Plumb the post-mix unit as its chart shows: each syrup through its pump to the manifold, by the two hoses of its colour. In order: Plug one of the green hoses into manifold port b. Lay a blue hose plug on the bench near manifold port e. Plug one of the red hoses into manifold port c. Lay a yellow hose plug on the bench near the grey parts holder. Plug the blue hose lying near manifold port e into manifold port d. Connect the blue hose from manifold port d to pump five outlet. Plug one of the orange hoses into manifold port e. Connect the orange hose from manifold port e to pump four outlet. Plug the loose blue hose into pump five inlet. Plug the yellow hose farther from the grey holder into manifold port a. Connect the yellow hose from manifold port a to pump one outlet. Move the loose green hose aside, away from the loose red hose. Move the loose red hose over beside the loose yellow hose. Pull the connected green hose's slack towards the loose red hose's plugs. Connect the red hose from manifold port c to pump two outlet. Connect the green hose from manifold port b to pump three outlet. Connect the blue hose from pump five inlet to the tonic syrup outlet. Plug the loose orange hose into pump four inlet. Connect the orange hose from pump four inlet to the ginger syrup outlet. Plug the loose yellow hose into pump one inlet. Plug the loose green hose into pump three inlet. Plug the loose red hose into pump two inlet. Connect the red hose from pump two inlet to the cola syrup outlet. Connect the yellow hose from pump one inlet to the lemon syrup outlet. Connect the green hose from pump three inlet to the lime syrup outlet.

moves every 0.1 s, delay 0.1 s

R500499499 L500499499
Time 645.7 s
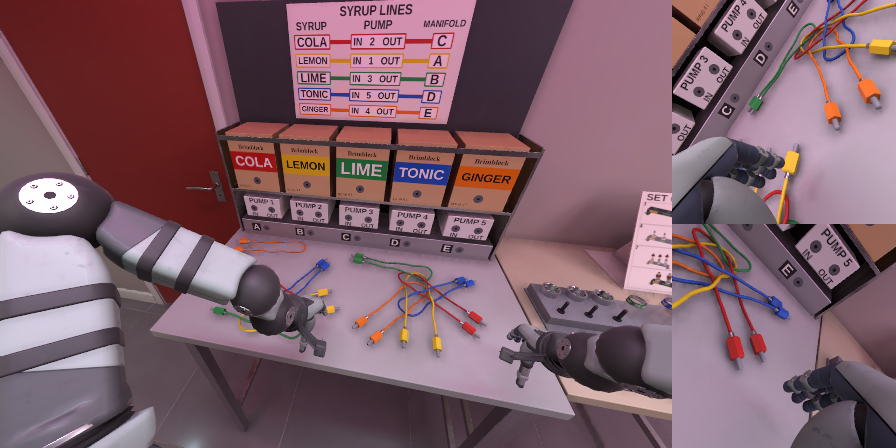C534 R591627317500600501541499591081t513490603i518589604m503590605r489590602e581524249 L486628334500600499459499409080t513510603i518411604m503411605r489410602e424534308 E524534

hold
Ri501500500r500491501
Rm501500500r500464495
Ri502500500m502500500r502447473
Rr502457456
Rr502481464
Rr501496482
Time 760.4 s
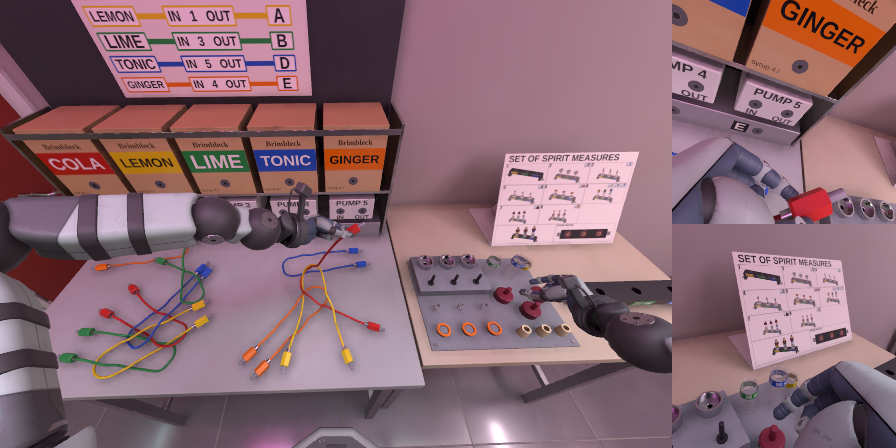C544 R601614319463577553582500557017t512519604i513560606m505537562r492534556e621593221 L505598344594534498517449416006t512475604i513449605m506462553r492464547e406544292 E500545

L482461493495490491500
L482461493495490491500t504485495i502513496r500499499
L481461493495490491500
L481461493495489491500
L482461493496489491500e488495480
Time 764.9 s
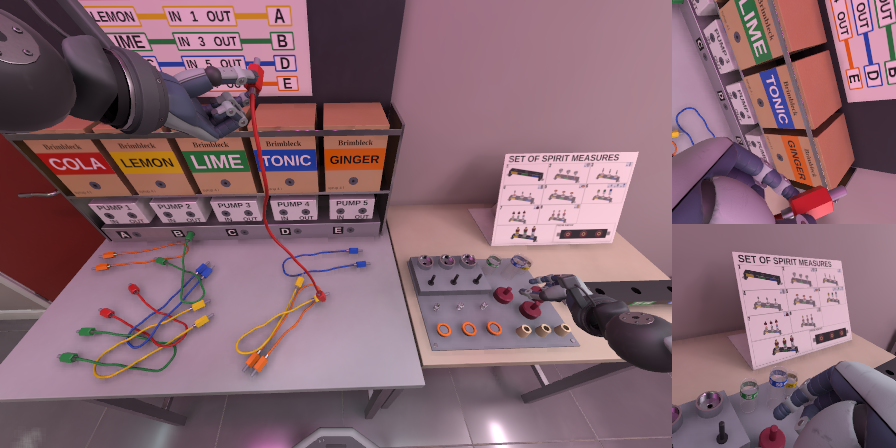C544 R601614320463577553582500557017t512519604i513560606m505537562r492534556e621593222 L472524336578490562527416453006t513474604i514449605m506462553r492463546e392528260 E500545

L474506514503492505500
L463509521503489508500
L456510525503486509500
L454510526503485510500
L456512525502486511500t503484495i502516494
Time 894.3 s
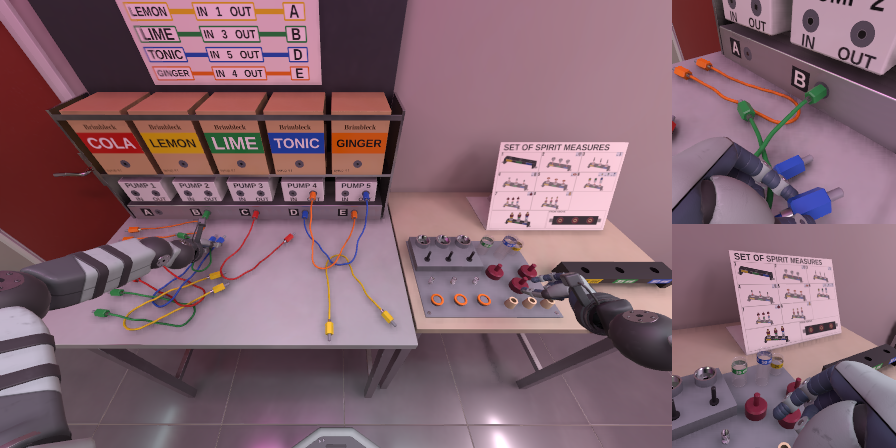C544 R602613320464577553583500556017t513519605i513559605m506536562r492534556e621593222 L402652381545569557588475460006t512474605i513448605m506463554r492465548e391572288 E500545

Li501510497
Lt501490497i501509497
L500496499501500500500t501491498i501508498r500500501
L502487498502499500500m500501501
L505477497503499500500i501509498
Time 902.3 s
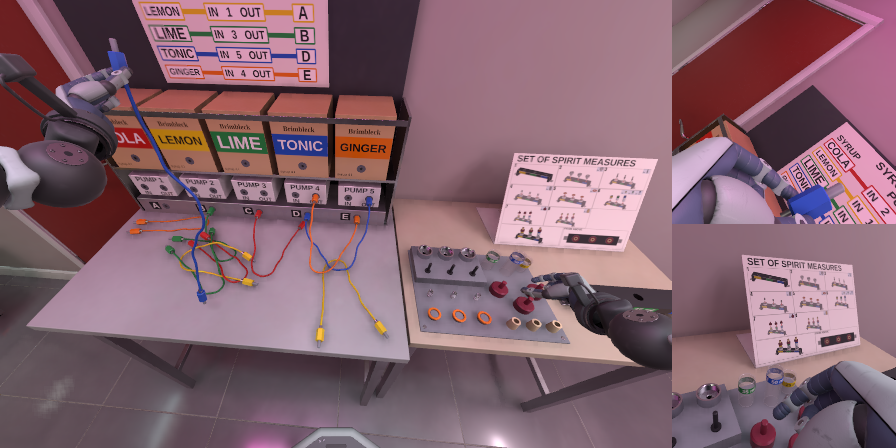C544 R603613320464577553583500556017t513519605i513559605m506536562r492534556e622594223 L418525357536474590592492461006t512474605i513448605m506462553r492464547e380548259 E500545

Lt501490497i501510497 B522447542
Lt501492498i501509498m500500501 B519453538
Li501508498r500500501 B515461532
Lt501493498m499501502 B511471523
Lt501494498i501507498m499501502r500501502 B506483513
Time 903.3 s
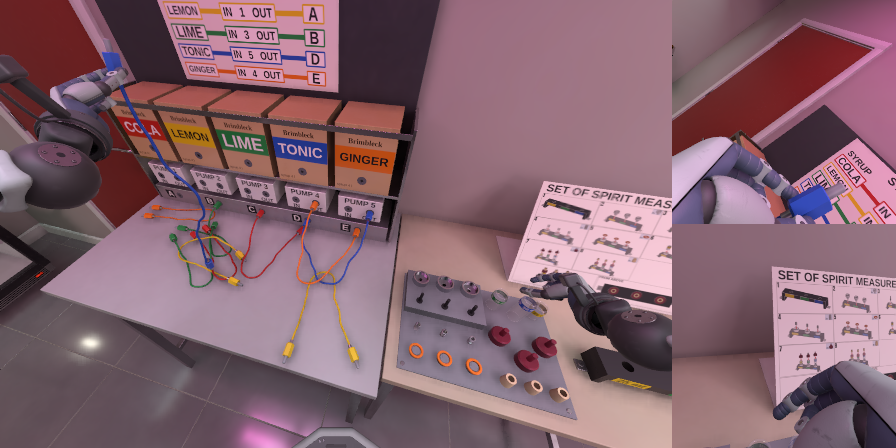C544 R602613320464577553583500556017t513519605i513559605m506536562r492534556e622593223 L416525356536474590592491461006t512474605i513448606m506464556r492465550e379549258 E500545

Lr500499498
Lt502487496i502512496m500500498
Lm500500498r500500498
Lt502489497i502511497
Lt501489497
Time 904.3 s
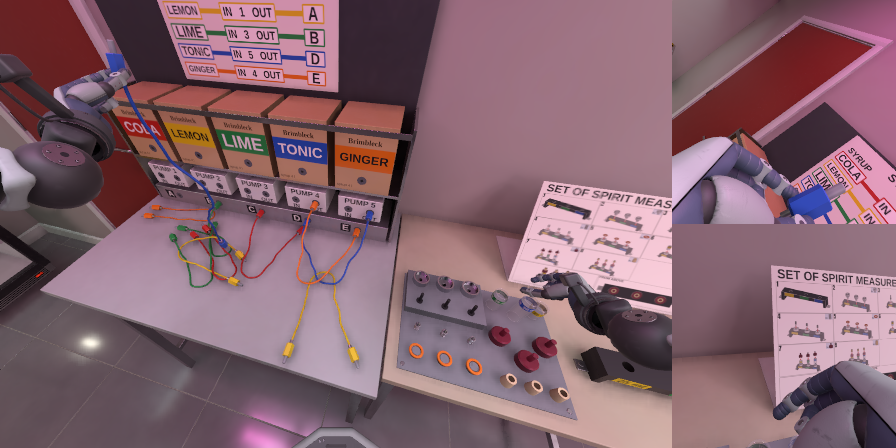C544 R602613320464577553583500556017t513519605i513559605m506536562r492534556e622593223 L419525356537476590591490460006t512474605i513448606m506463553r492464547e379548258 E500545

L528505480487511495500t502489497i502511497
L530506479486512495500t502486496i502514496
L530507479486513495500t503482494i503518493
L530509481486513496500t503481494i503519493m500500499r500500499
L531512483485512497500i503518493
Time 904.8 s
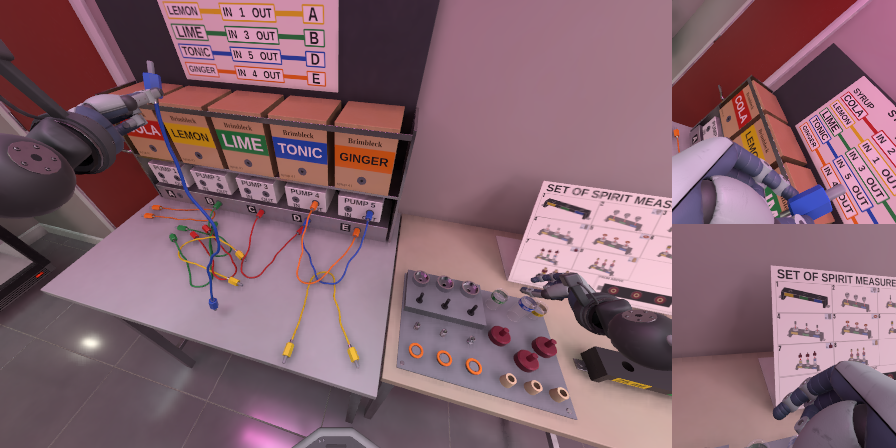C544 R602613320464577553583500556017t513519605i513559605m506536562r492534556e621593223 L434529346554492584579471446005t512473605i513448606m506463554r492464548e381541256 E500545

L531516485485510498500t503482494i503517494
L530521488485509499500t502484495i502515495
L528526492486507501500t502486496i501513496
L526530496486504502500t502489497i500510497
L523532499487502502500t502494498i501506498m500500501r500500501
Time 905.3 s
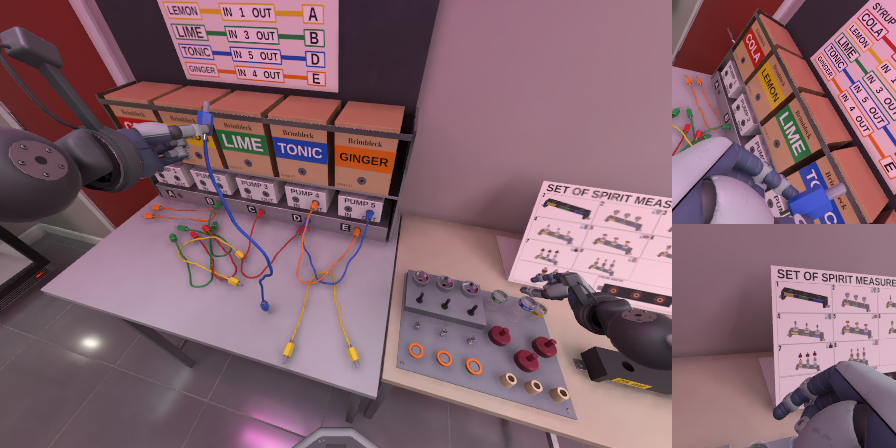C544 R602613320464577553583500556017t513519605i513559605m506536562r492534556e621593223 L451541339568512572568453444005t512473605i513448606m506463553r492464547e385535257 E500545

L522534500488501502500m500500502r500500502
L521534501488501501500m500500503r500501503e517492521
L521534501489501501500t501492498i501508498e518494523
L521534501489501501500t502488497i502512497r500500501e519494522
L520534501489501501500t502484495i502515495m500500499r500499499e519496521
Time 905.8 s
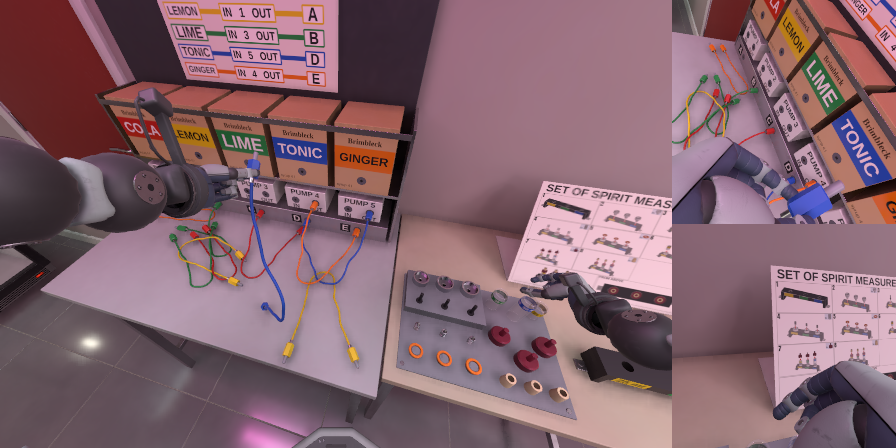C544 R602613320464577553583500556017t513519605i513559605m506536562r492534556e621593223 L462558339569529567569444453006t512474605i513447606m506463555r492465549e394529267 E500545

L520534501489501500500r500499498
L520533501489501500500t501487496i502513495m500500498
L516526501491501500500t501488497i502512496r500500498
L510518500494501500500
L504509499
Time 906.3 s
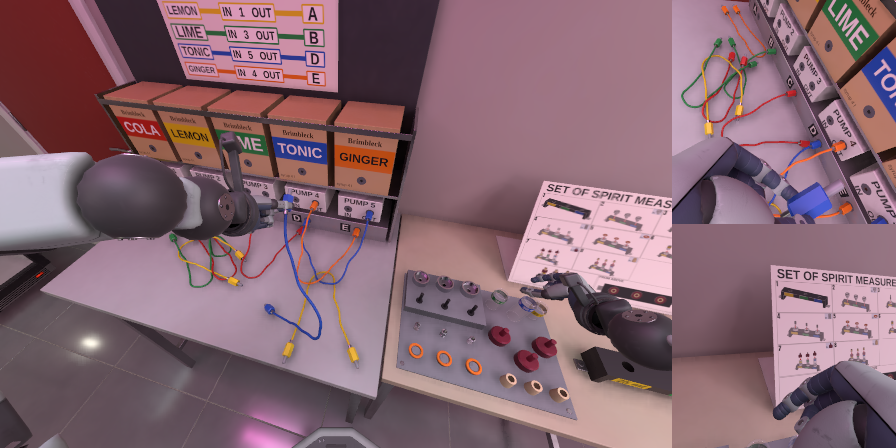C544 R602613320464577553583500556017t513519605i513559605m506536562r492534556e621593223 L474578340569543558569436465006t512474605i513448605m506463554r492464548e404528277 E500545

Lm500499499
Lt502488497i502511497
Lt502489497i502510497
Lt501490497
Lt501491497i501509497
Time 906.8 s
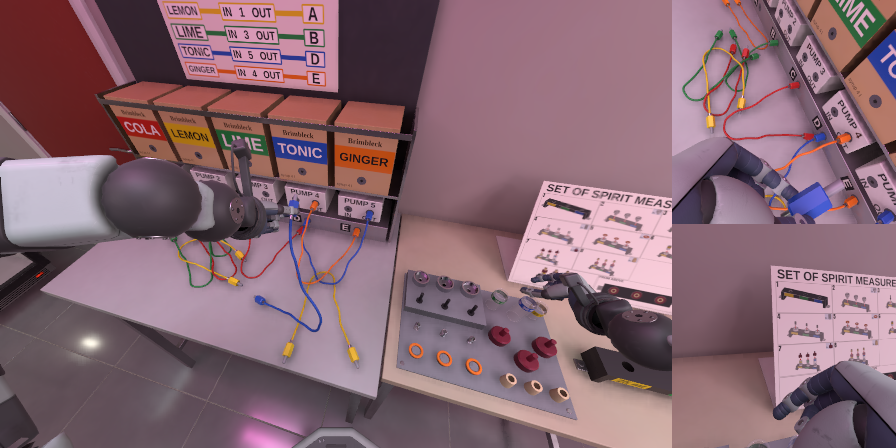C544 R602613320464577553583500556017t513519605i513559605m506536562r492534556e621594223 L476580340570545556568435466006t512473605i513447606m506462553r492464547e406528279 E500545

L498499499t501492498m499501501r500500501
Li501508498m499501502
Lt502489497i501510497
Lt502487497i501511497m500499500
Lt502488497
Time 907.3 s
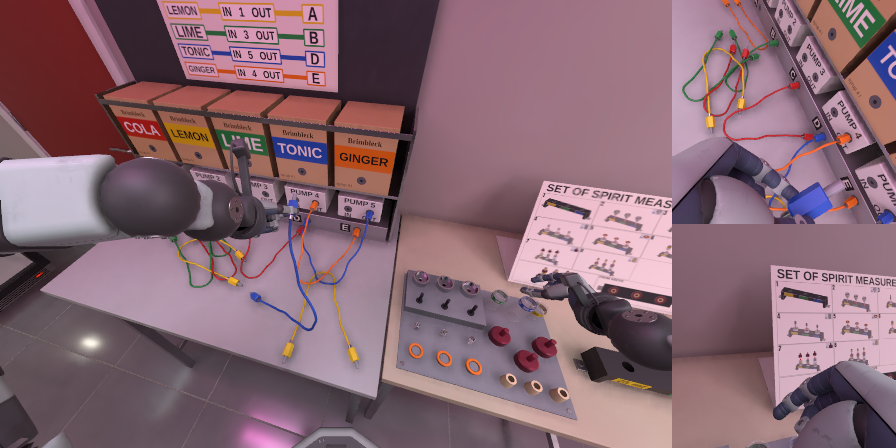C544 R602613320464577553583500556017t513519605i513559605m506536562r492534556e621593223 L476580340570545556568435466006t512474605i513447606m505463554r492464548e405528279 E500545

Lt502489497m500500499r500500499
Lt502491497i502510497
Lt501493498i501508498r499500500
Lt501494498i501507498m500500501r500500501
Lm500500502r500501502
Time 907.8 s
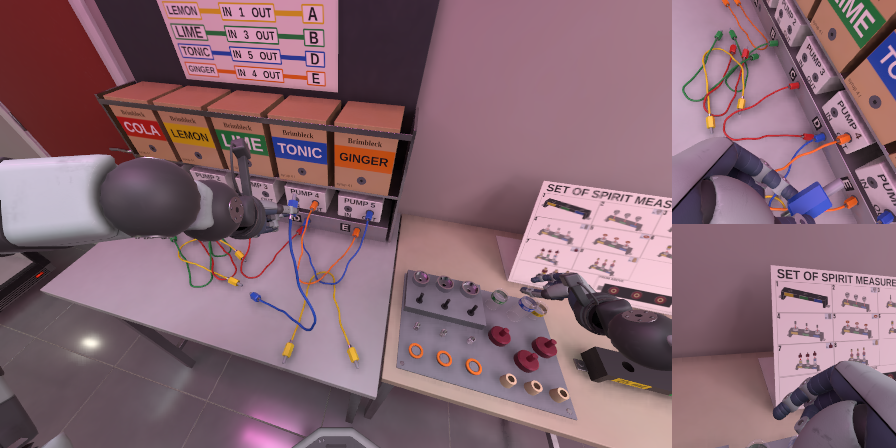C544 R602613320464577553583500556017t513519605i513559605m506536562r492534556e621593223 L476580340570545556568435466006t512473605i513447606m505462553r492464547e405528279 E500545

Lt501493498i501508498
Lt501490497i501509497
Lt502489497i502511497r500499500
Lt502488497m500500499r500499499
Li502512496
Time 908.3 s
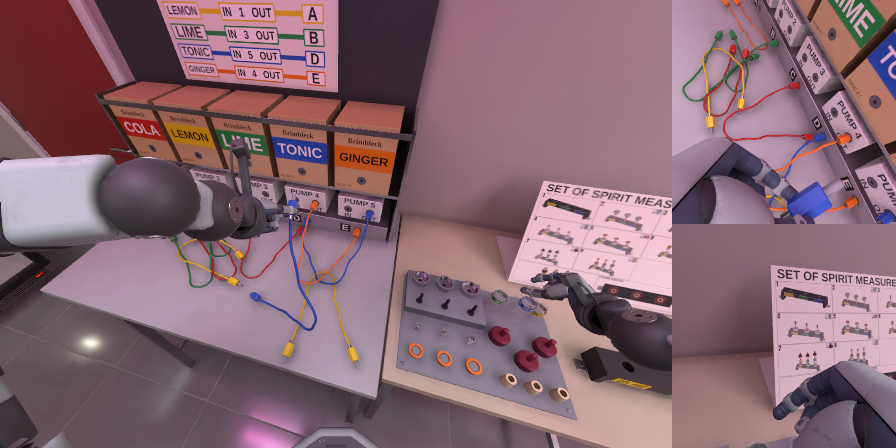C544 R602613320464577553583500556017t513519605i513559605m506536562r492534556e621594223 L476580340570545556568435466006t512474605i513448606m505463555r491465549e405528279 E500545

Lm500500498r500499499
Lt501489497
Li501510497r500500499
hold
hold
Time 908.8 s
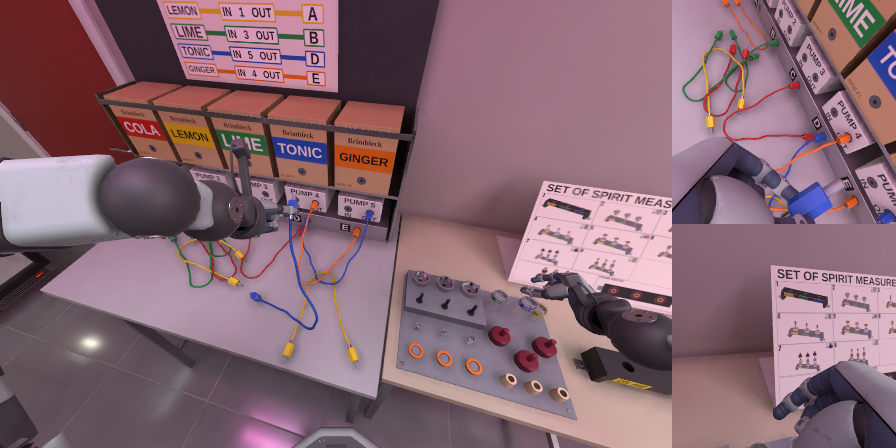C544 R602613320464577553583500556017t513519605i513559605m506536562r492534556e621594223 L476580340570545556568435466006t512474605i513448606m505463553r491464547e405528279 E500545

Lt502489497
Lt502490497
L500502500i502509497
L506510506499498500500m500500501r500500501
L512520513498496501500
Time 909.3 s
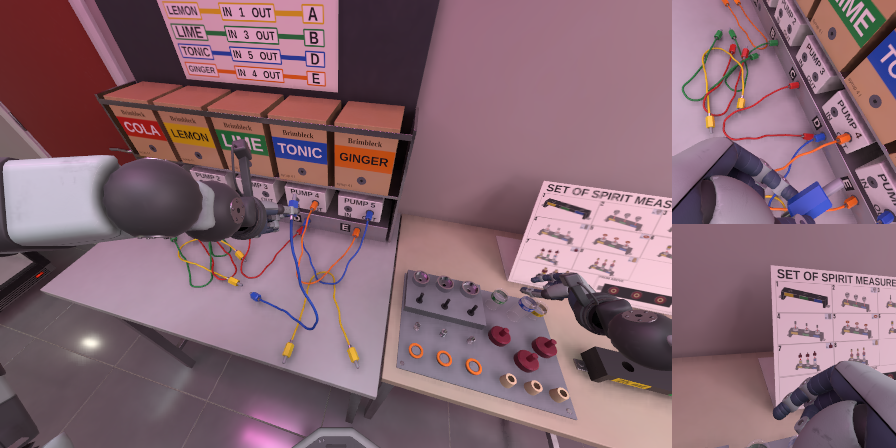C544 R602613320464577553583500556017t513519605i513559605m506536562r492534556e621594223 L476581340570545556569435467006t512474605i513448606m505463553r491464547e406528279 E500545

L519528519497495502500t501489497i501511497
L522533523497494502500t501487496i501514496
L523535524497494502500t502486496m500500499r500500499e540514531
L522535523498494501500t503484495i503516494e539518529
L521534523498495501500t503483495i503517494e537520524
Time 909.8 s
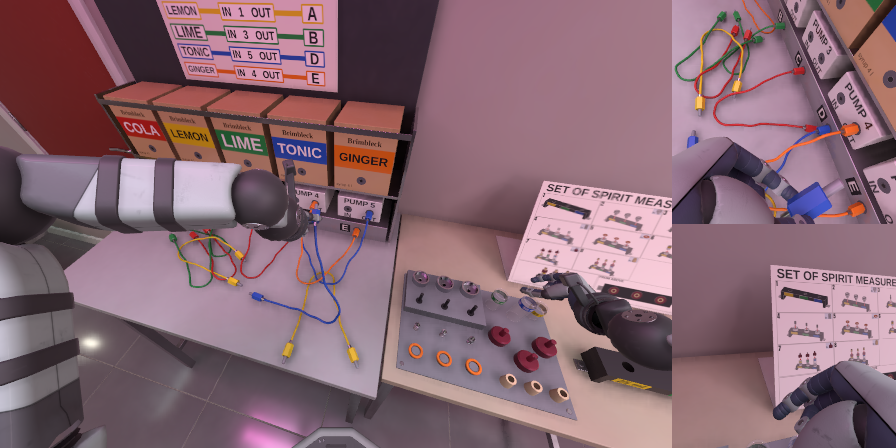C544 R602614320464577553583500556017t513519605i513559605m506536562r492534556e621593222 L487598352562550560574436477005t512473605i513448606m505463553r491464547e423532292 E500545

L519533524497496502500e536522521
L517532525497499502500t502483494
L515532526498501502500i502516494
L512532528498504503500t502485495i502514495
L510530529497506503500t502487496i502513496
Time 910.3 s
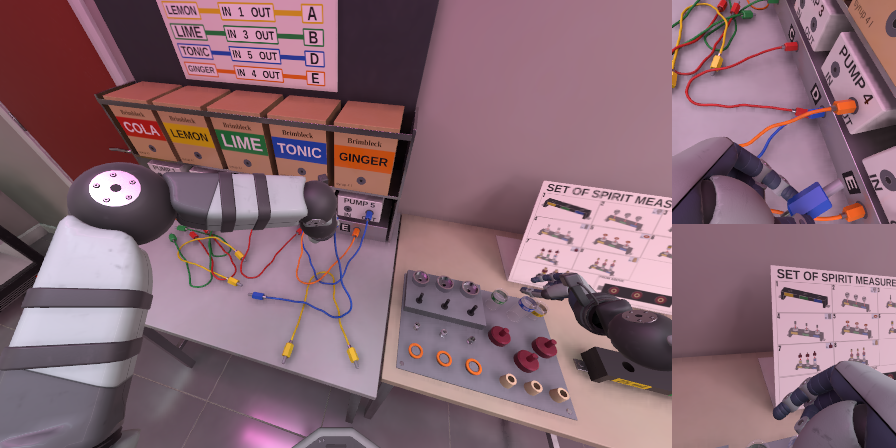C544 R602613320464577553583500556017t513519605i513559605m506536562r492534556e621593222 L497616366558556559577438483005t512473605i513448606m505463553r491464547e440543303 E500545

L508526528498506503500t502488496i502512496
L507521526499505502500
L506515524500504501500t502488497
L505510521t502486496i502513496
L504506516t502485495i502514495
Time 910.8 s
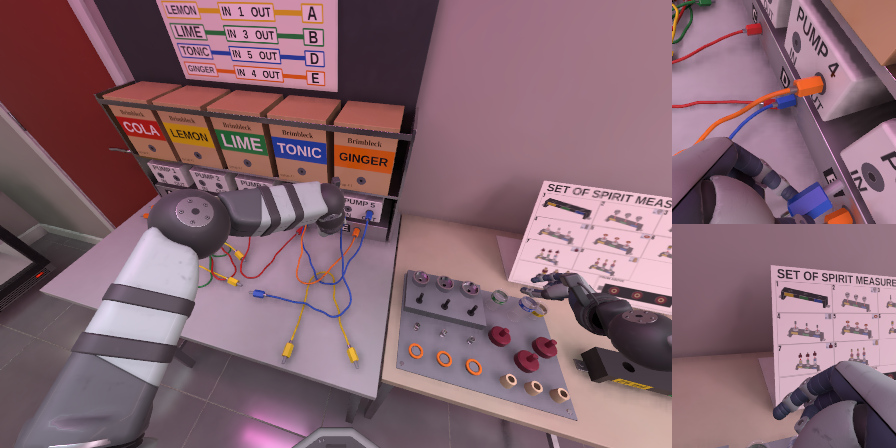C544 R602613320464577553583500556017t513519605i513559605m506536562r492534556e621593222 L502629381561560552578441478006t512474605i513448606m505463553r491464547e451555307 E500545

L502503510500500500500t501489497i501509497
Lt501492498i501508498m500500501r500500501
Li501508498
L499499499m500500502
L499499499
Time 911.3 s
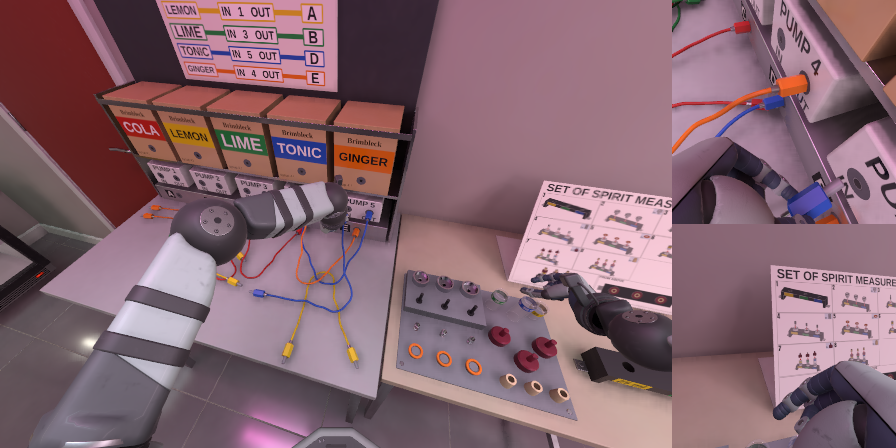C544 R601613320464577553583500556017t513519605i513559605m506536562r492534556e621593222 L503630385561560552578441478006t512474605i513447606m505463553r491464548e456559308 E500545

Lr500501501
Lt501493498i501508498m500500501
Li501507498m500500501r500501502e506495498
Le511490496
Lm500500501e513488494
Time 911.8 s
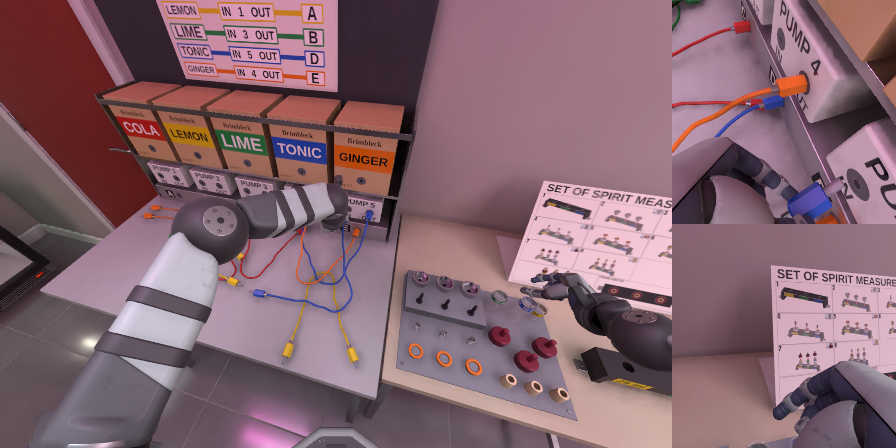C544 R602613320464577553583500556017t513519605i513559605m506536562r492534556e621594222 L503631385561560552578441478006t512474605i513447606m505463555r491465549e457559307 E500545

Lt501491498i501509498e514489494
Lt501490497i501510497m500500499r500499499e515490494
L499499499i502510497e515491493
Lt501491498r500499498e515493493
Li501508498r500500499
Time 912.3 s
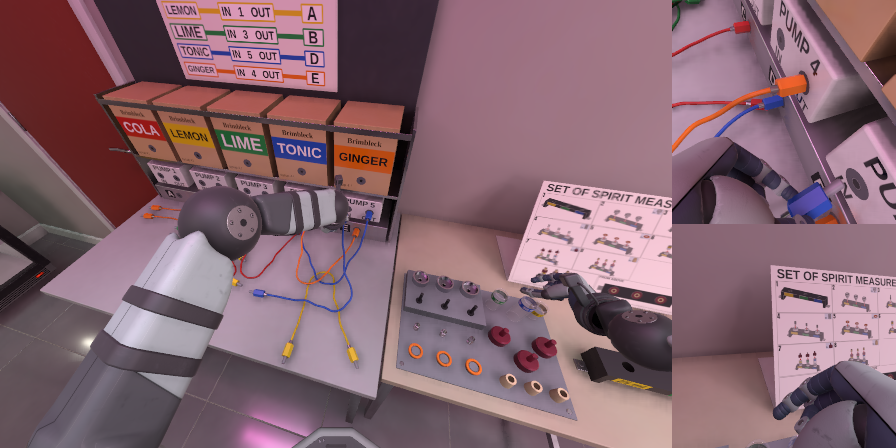C544 R601613320464577553583500556017t513519605i513559605m506536562r492534556e621593222 L503630385560560552578441478006t512474605i513448606m505463555r491464549e463552304 E500545

hold
hold
Lt501492498
Lt501494498i501507498m500500501r500500501
Lm500500502r500501502
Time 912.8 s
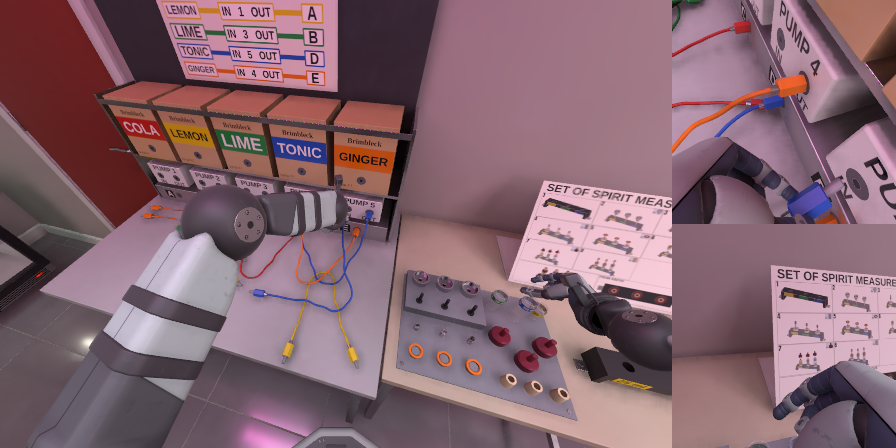C544 R601613320464577553583500556017t513519605i513559605m506536562r492534556e621593222 L503630385560560552578441478006t512474605i513447606m505463554r491464548e465550303 E500545

L499499499499500498500
L500500500496501494500
L500501501493501490500t501490498i501509498
L500501502491501487500t501489497i501510497m500500499r500499499
L500501503491501485500m500500498r500499498
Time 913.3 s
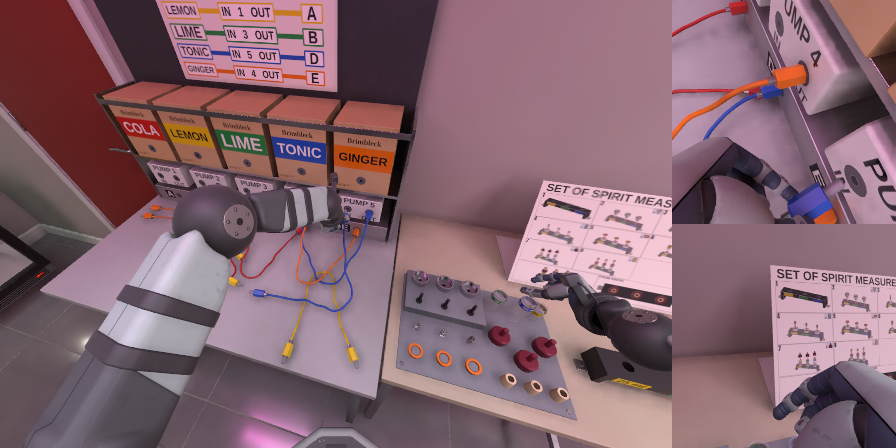C544 R601613320464577553583500556017t513519605i513559605m506536562r492534556e621593222 L504631386567557547571432482006t512474605i513448606m505463556r492465550e462551304 E500545

L501502502491502484500t501491498i501509497
L501501502493502485500t501492498i501508497
L500500502495502489500t501493498i501507498
L500500500497501493500t501492498m500500501r500500501
Lt502490497i502509497
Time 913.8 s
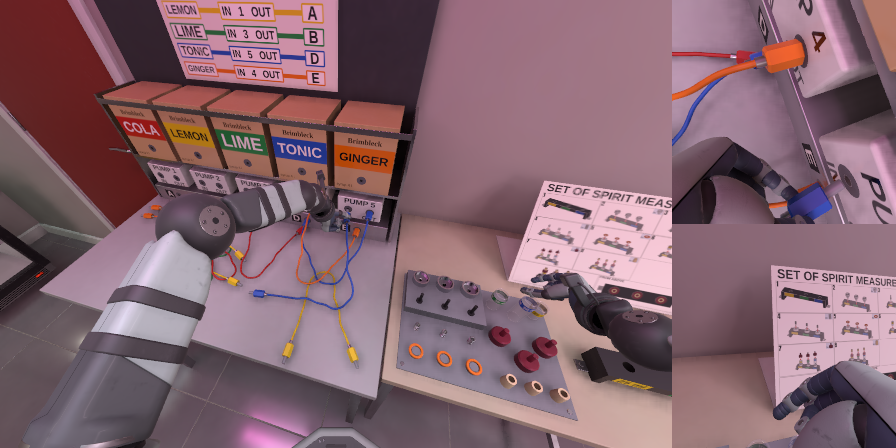C544 R602613320464577553583500556017t513519605i513559605m506536562r492534556e621593222 L506631387581545538552415491006t512474605i513448606m506463554r491464548e452557307 E500545

L499499498500500499500t502489497i502511497m500499500r500500499
Lm500499499
Lt502488497i501512497m500500498
L499500499500499500500
L500500499501496500500t502489497i502511496m500500499
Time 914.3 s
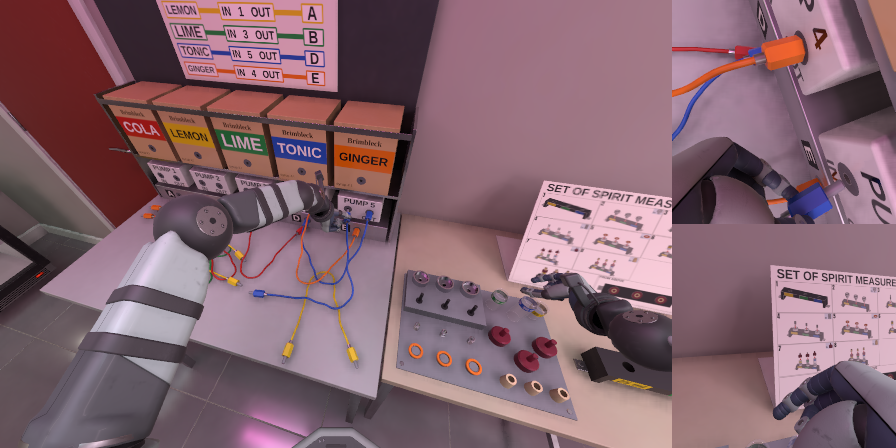C544 R602613320464577553583500556017t513519605i513559605m506536562r492534556e621593222 L506631387581544538550414491006t512474605i513448606m506462554r491464547e451558308 E500545

L502500499502493501500t501492498i501509497
L503500499503492501500t501493498i501507498m500500501r500500501
L502500500502494501500m500500502r500500502
L499499503501497501500
L497498504501498500500m500500502
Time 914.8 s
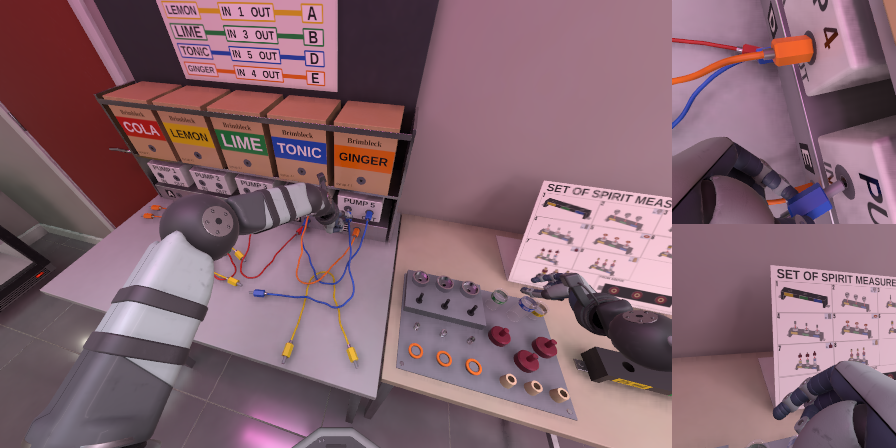C544 R602613320464577553583500556017t513519605i513559605m506536562r492534556e621593222 L507632388576544548552415494006t512474605i513447606m506463554r491464549e453557308 E500545

L495497504502497499500
L495496503503495499500t502492498
L495495503504493499500t503492498i501509497
L497497502504493499500t504491498i502511497m500500499
L498498501t504489497i502512496m500500498r500500499
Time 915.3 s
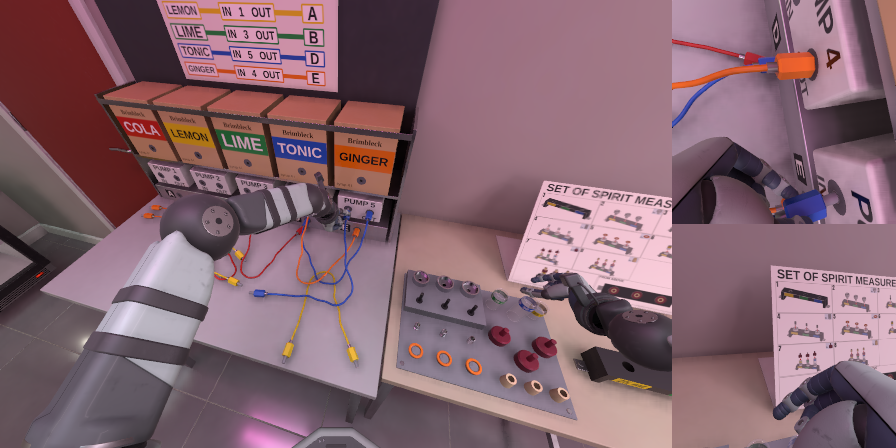C544 R602613320464577553583500556017t513519605i513559605m506536562r492534556e621593223 L505630391572540556552415495006t511474605i513448606m506463556r491464549e454557308 E500545

Lt503489497
Lt502490498i501510497r500500498
Lt503488496i502512496m500500499
Lt503485495i503514495
L500499500501499499500t504477491i504522491
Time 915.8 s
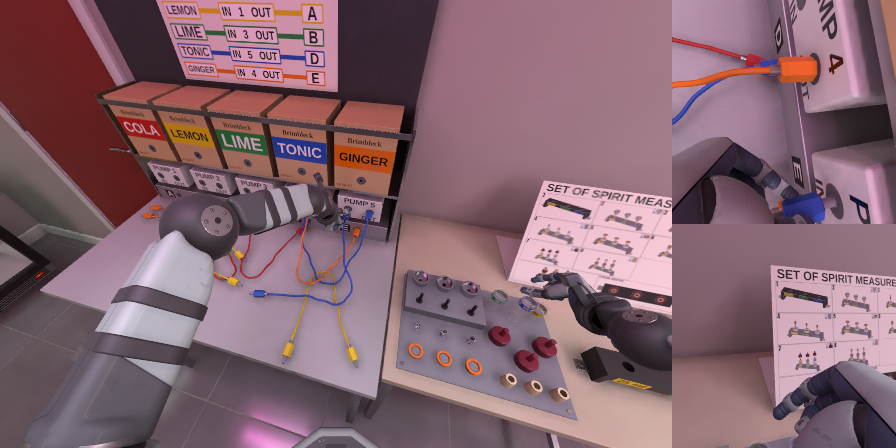C544 R602613320464577553583500556017t513519605i513559605m506536562r492534556e621593223 L505630391571540558552415495006t512474605i513448606m506463554r491464547e454557308 E500545

L500498500503495499500t506465482i507534480m500500501r500500501
L500498500505492499500t509455468i510544465
L502497501506490498500m499500500
L502497501507489498500t510456469m500500499r500500499
L502497502508487497500e514501498
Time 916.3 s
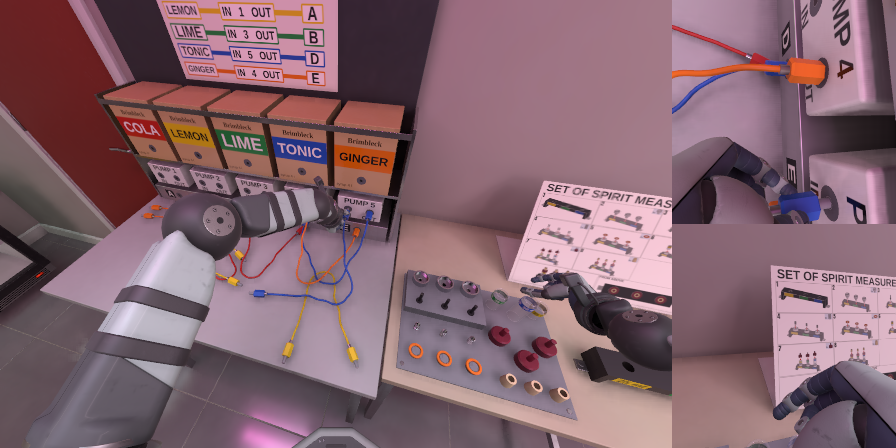C544 R602613320464577553583500556017t513519605i513559605m506536562r492534556e621593223 L506630391564534569551414495002t510468603i513445606m505463554r491464548e455557307 E500545

L502497504508487497500t510460470
L502495506
L501494509
L501493511
L501494511502499500500t509464473r500500499
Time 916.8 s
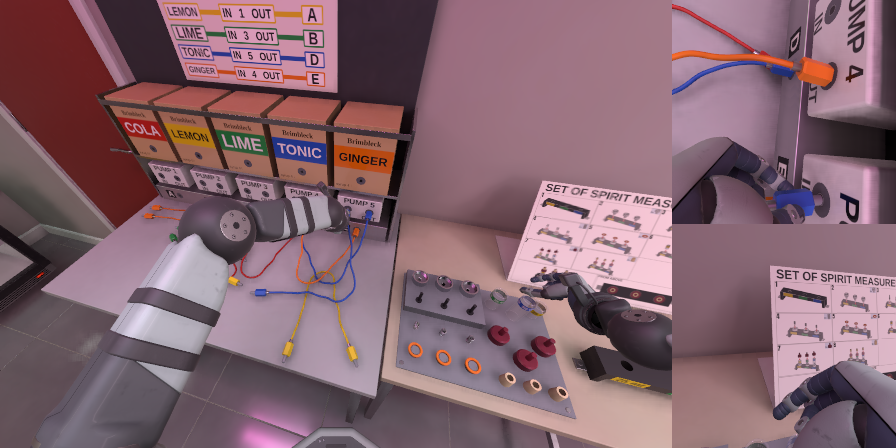C544 R601613320464577553583500556017t513519605i513559605m506536562r492534556e621593223 L507629394555527579549413495000t511463601i512440606m506463553r491464547e459558307 E500545

L503495508
L503494510
L503494511
L503494512
L502494512
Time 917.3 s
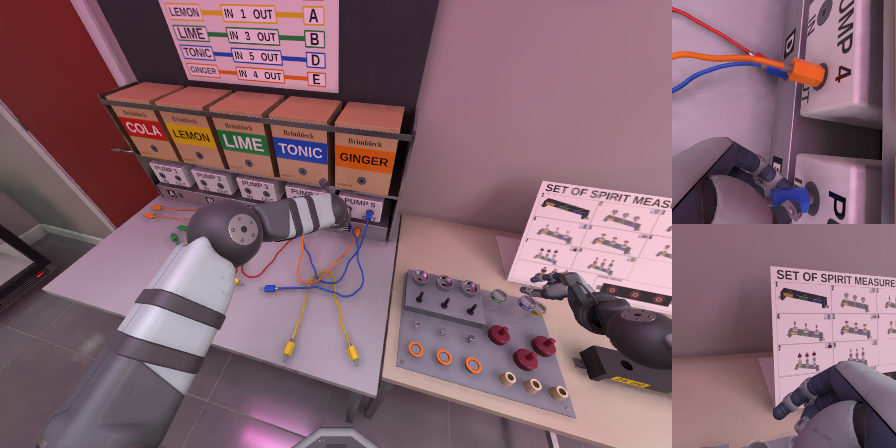C544 R602613321464577553583500556017t513519605i513559605m506536562r492534556e621593224 L508628395555528579550413496000t510460600i511437606m506463553r491464547e462559308 E500545

L502494513
L502494513
L502494513
Lt509470476i513556465
hold
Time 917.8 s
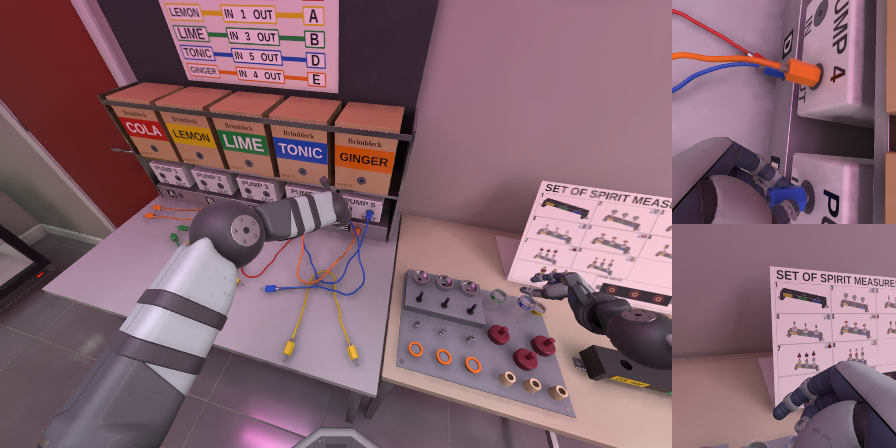C544 R602613321464576553583500556017t513519605i513559605m506536562r492534556e621593224 L508627396555528579550414496000t510459600i511435606m506463553r491464547e463559308 E500545

hold
L500499508
L497503504t510471477i513555467
L495507500t507480487i510548477m500500502r500501501
L494508497t503501500i504526494m500500505r500501504
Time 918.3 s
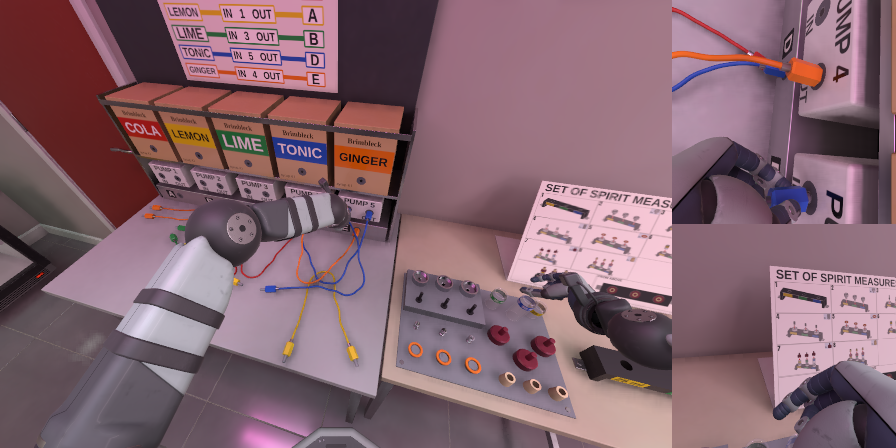C544 R602613320464576553583500556017t513519605i513559605m506536562r492534556e621593224 L507628395555527579550413495000t511460600i511437605m506463553r491464547e461559308 E500545

L495507497t502517504i501505500r500502507
L497503498t502515503i501499500m499500504r500501507
L498501496500502500500t502514502i500496500r500500507
L498500493500506500500t501507500i500497500m500500502r500500505
L497502492500509500500t500501500m500500502r500500504
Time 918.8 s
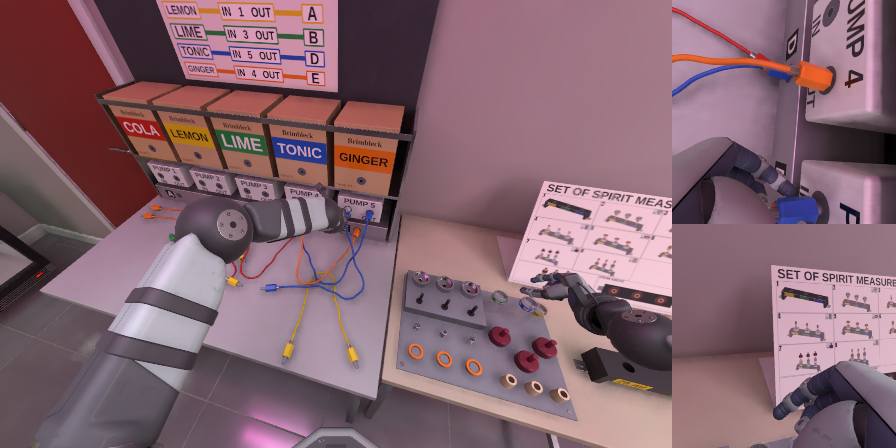C544 R602613320464577553583500556017t513519605i513559605m506536562r492534556e621593222 L506630392557526578549413493017t513481605i513441605m505463559r492466555e458558307 E500545

L496502491500510500500m500500502
L496501493501508500500m500500502
L496500495501506500500
Li500501500m500500501r500500498
hold
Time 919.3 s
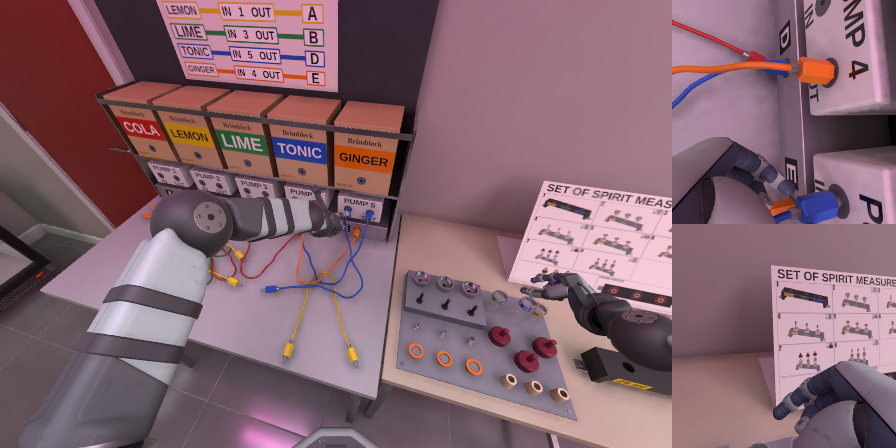C544 R602613320464577553583500556017t513519605i513559605m506536562r492534556e621593222 L505631389567526569548413486017t513481605i513440605m505463562r492466558e452555307 E500545

Lr500500498
Lm500500501
hold
L499500498499500499500
L500500498t500497500i500502500
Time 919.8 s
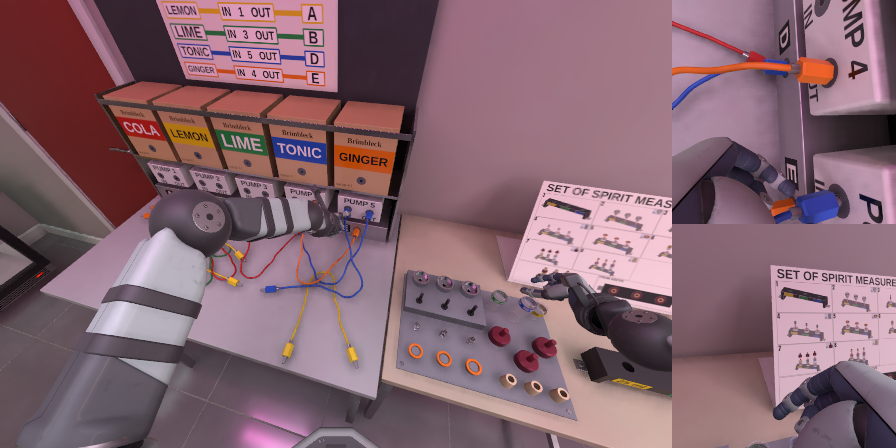C544 R602613320464577553583500556017t513519605i513559605m506536562r492534556e621594222 L505631389567526569548413486016t513481605i513441605m505463562r492466556e452555307 E500545

Lt500494500i500505500
Lt500494500i500505500
Lt500494500i500506500
Lt500494500i500506500
Lt500500499i501506500
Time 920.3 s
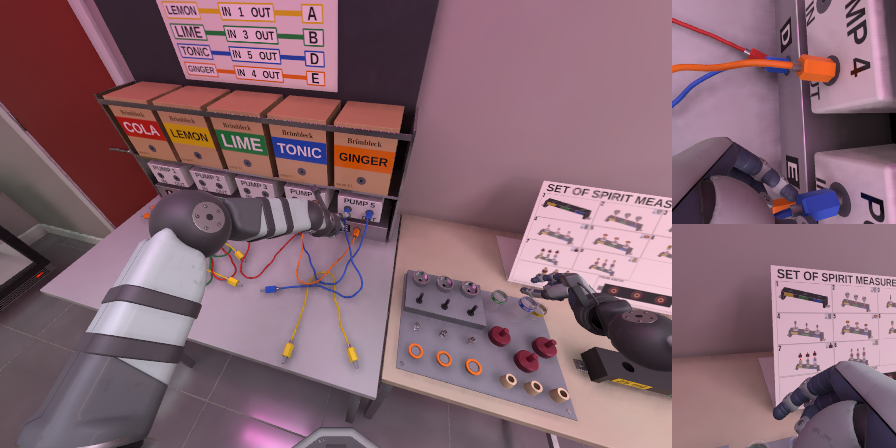C544 R602613320464577553583500556017t513519605i513559605m506536562r492534556e621594222 L505631389568526569547413487007t513475605i513447606m505463563r492466556e451555307 E500545

Lt500497499i500502499
Lt500490497i501508497m500500499r500500499
Lm500500498r500500498
L500498500t501491498i501506498
L501497502
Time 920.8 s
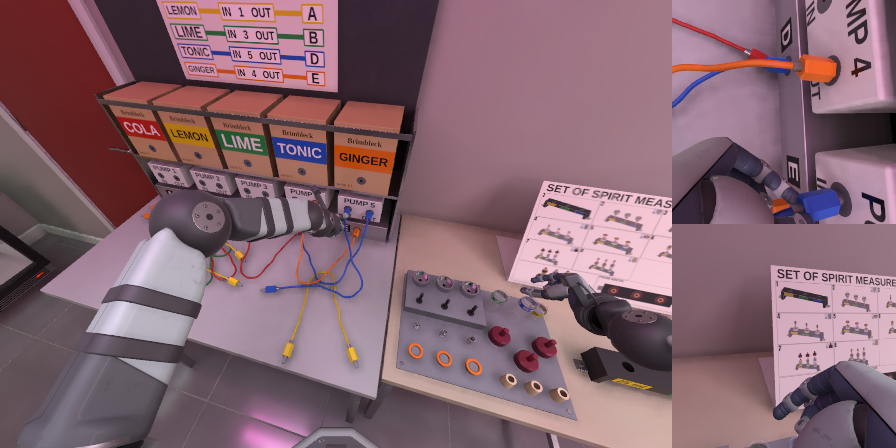C544 R602613320464577553583500556017t513519605i513559605m506536562r492534556e621593222 L505631389568526569547413487003t512472604i513450605m505463561r492466555e452555307 E500545

L502496504i501506498m500500499r500500499
L502495506i501507498
L503494507
L504494509
L504494510
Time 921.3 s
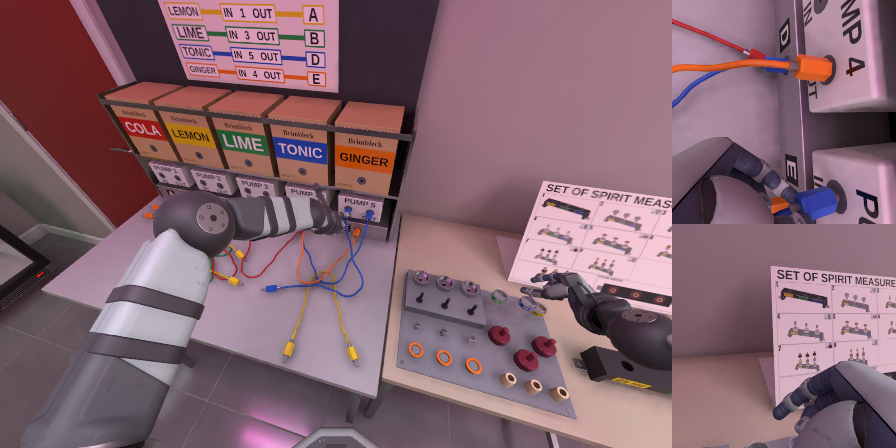C544 R602613320464577553583500556017t513519605i513559605m506536562r492534556e621593223 L506631390568527568548413488003t511471604i513449605m505463560r492466553e453556308 E500545

L504493511t504494499
L504494509t507494499i502512497
L504494509t508493499i502514496m500501499r500500499
Lt502490497
Lt500489496i503517495m500500499
